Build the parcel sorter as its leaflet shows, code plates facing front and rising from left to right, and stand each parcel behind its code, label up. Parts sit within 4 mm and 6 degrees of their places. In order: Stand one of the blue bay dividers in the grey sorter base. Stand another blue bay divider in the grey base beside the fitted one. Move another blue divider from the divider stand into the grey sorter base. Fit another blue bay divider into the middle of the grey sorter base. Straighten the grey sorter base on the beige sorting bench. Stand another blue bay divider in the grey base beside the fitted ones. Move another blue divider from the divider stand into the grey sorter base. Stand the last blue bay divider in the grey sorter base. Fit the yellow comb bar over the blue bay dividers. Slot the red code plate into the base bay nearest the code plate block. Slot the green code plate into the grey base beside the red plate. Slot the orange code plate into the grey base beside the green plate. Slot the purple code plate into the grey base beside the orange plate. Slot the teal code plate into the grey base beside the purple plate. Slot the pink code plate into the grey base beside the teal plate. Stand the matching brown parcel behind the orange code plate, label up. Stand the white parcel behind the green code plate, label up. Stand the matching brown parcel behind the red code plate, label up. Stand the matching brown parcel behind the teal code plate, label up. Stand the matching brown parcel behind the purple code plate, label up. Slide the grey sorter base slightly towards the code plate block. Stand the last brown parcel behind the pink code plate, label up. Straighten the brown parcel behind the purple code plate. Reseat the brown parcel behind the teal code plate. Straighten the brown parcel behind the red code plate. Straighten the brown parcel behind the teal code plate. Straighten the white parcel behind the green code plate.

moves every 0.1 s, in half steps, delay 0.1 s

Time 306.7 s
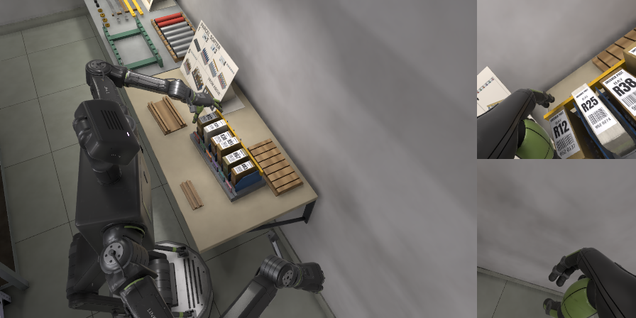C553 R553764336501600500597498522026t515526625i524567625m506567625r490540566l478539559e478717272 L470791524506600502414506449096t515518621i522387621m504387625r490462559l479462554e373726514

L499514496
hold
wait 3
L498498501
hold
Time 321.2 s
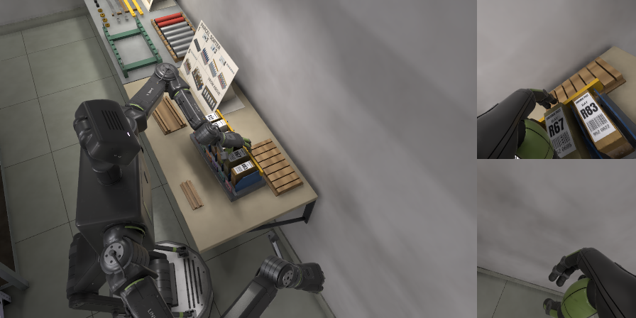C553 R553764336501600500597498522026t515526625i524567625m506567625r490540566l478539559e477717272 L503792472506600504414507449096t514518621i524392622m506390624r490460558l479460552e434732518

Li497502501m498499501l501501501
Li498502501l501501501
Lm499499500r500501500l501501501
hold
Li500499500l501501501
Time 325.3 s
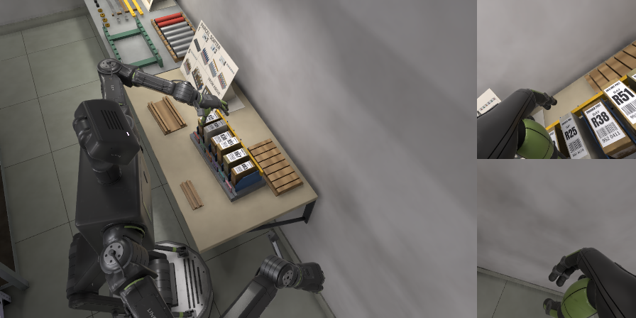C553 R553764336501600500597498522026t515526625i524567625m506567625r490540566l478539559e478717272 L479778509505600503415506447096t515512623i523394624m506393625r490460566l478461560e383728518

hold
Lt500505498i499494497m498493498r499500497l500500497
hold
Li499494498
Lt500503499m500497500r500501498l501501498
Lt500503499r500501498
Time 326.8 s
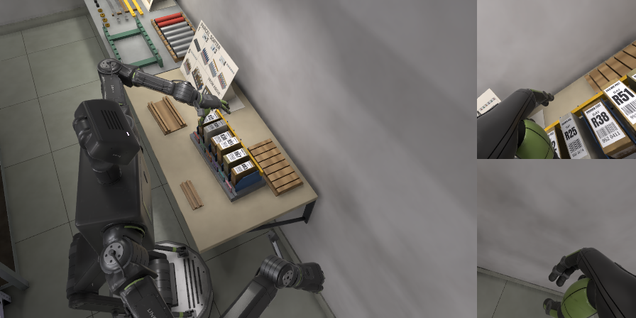C553 R553764336501600500597498522026t515526625i524567625m506567625r490540566l478539559e478717272 L479779509505600503415506448096t515519620i522384620m504383624r490462559l479462554e383728518

L499540498500504500500
L500540500
L498536499
L498528499
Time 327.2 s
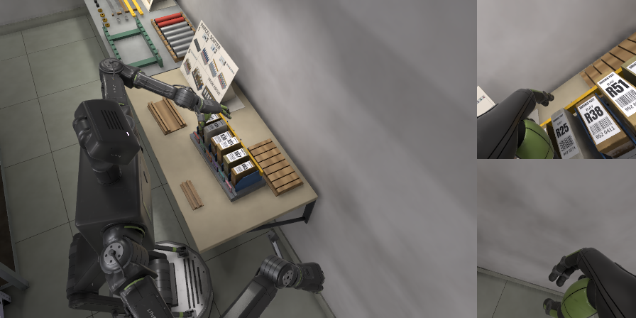C553 R553764336501600500597498522026t515526625i524567625m506567625r490540566l478539559e478717272 L479787509505600503414506449096t515520620i522384620m504383624r490462559l479462554e384727519

L498514499
hold
hold
Lt500488504i501515506m502515502r500497507l500498505
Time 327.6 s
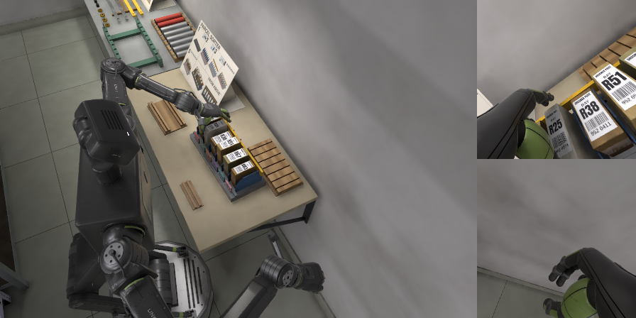C553 R553764336501600500597498522026t515526625i524567625m506567625r490540566l478539559e478717272 L479790509505600503414506449096t515519620i522384620m504384624r490462559l479462554e384727519

hold
Ll500499504
Lt500497501i501499500m501505500
Lm500505500
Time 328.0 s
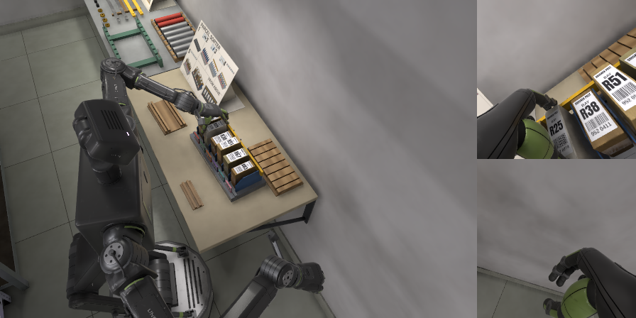C553 R553764336501600500597498522026t515526625i524567625m506567625r490540566l478539559e478717272 L479790509505600503414506449096t515513623i524395625m506398625r490460566l478461559e384727519

Lt501491503i500503501m500502500
Lt501486504i500507502m500504501r500500497l501499498
Lt500482505i500509503m500507501
Lm500508501r500500497l501500497
L500496500r500500497l500500498
L501490502l500500498
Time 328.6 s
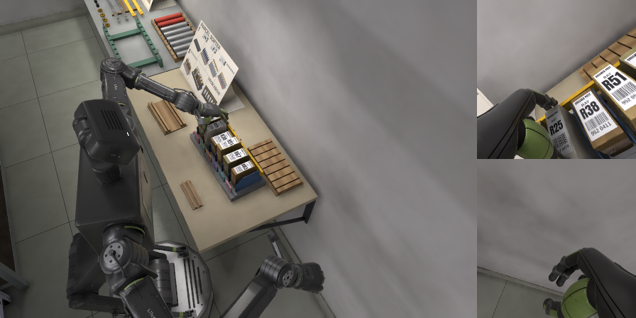C553 R553764336501600500597498522026t515526625i524567625m506567625r490540566l478539559e478717272 L479790509505600503414506449096t515510624i524396625m506398626r490460562l479460556e384727519

L503488503r500500497l500500498
L501488502
L500490500t500486503i499509502r500499497l501499498
hold
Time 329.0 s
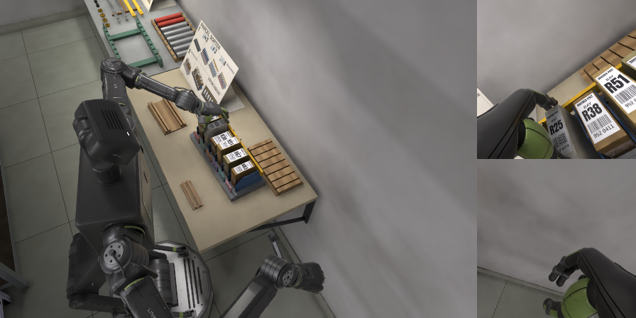C553 R553764336501600500597499522026t515526625i524567625m506567625r490540566l478539559e478717272 L480788510505600503414506449096t515509624i524396625m507398626r490460560l479460554e384727519

Lr500499497l500499498
hold
hold
L498498501r499499499l500499499
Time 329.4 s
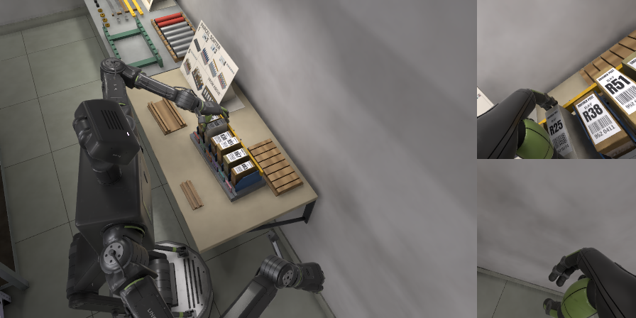C553 R553764336501600500597499522026t515526625i524567625m506567625r490540566l478539559e478717272 L480788510505600503414506449096t515509624i523397625m506398626r490459557l478459552e384727519

L498500501
L498502501
L500504500
L499504498
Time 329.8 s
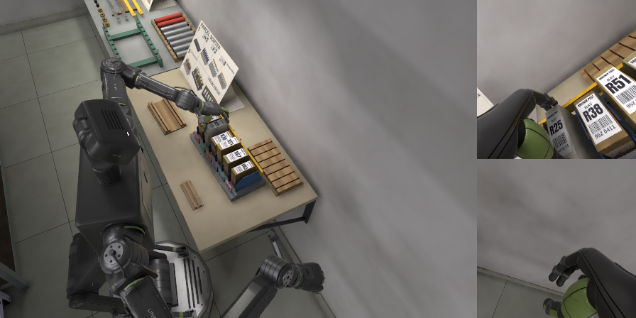C553 R553764336501600500597498522026t515526625i524567625m506567625r490540566l478539559e478717272 L480789510505600503414506449096t515509624i523397625m506398626r490458556l478458551e385727519

L498504499
hold
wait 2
Lt498510496i501494498m500493499r500502501l501501501
Lt498515494
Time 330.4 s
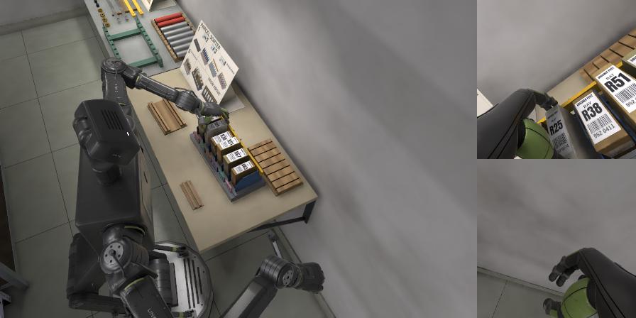C553 R553764336501600500597498522026t515526625i524567625m506567625r490540566l478539559e478717272 L480790510505600503414506449096t514510624i524396625m507397626r490458557l478458551e385727519

Lt498515494i501494498
Lt499506497i500494497m500495499r500502501l501501501
Lt500498501i498496498m499497500l501501501
Lt501495502i498498499m498498500l501501501
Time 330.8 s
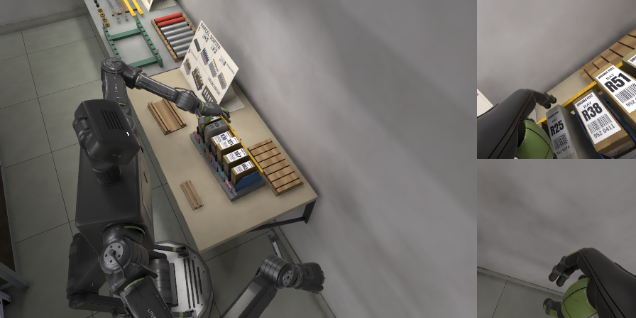C553 R553764336501600500597498522026t515526625i524567625m506567625r490540566l478539559e478717272 L480790510505600503414506449096t512522619i524390623m506389625r490461558l479460553e385727519

Lt501495502r500501500l501501501
Li499497499r500501500l501501501
Lt500498501m499500500l501501501
Ll501501501
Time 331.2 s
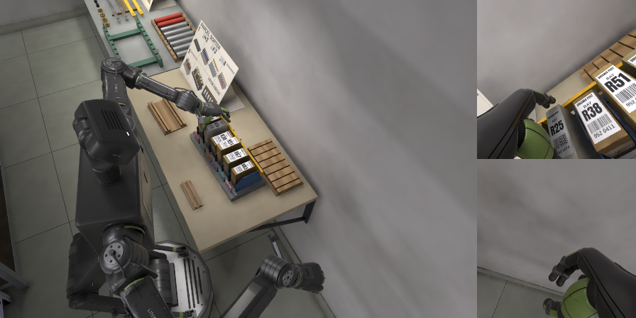C553 R553764336501600500597498522026t515526625i524567625m506567625r490540566l478539559e478717272 L480790510505600503414506449096t513518621i522389622m505389625r490462559l479461554e385727519

hold
hold
L498478499
L496456499i500501500
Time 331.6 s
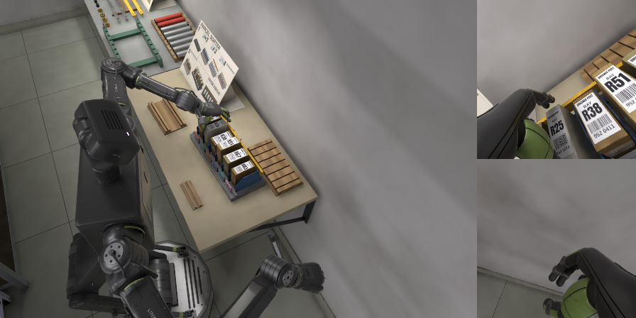C553 R553764336501600500597499522026t515526625i524567625m506567625r490540566l478539559e478717272 L480789510505600503414506449096t513517621i522388622m504389625r490462559l479462554e384727519

L487438498
L475426495
L464422492i500503501e464508484
L460428491e464512484
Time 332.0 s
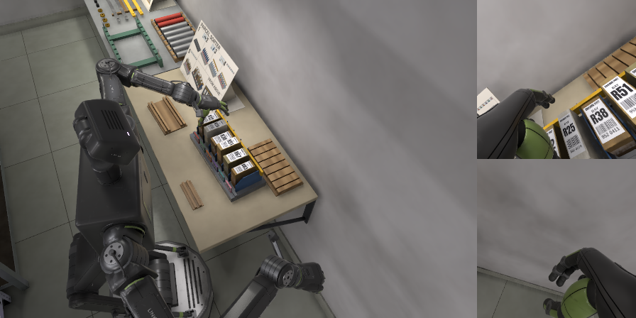C553 R553765336501600500597499522026t515526625i524567625m506567625r490540566l478539559e478717272 L475773509505600503414506449096t513517621i522390622m504389625r490462559l479462554e378728516

L469444493e471512488
L478462496i500503501e483504493
L489482497
Li500502501
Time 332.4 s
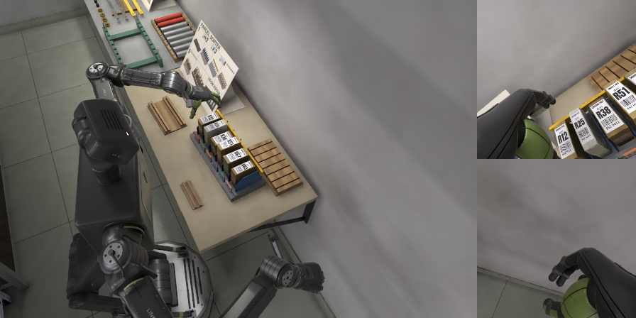C553 R553764336501600500597498522026t515526625i524567625m506567625r490540566l478539559e478717272 L470765508505600503414506449096t513517621i522393623m504389625r490462559l479462554e373729514

L500498500i500501501
hold
Li500498499
Li500495498
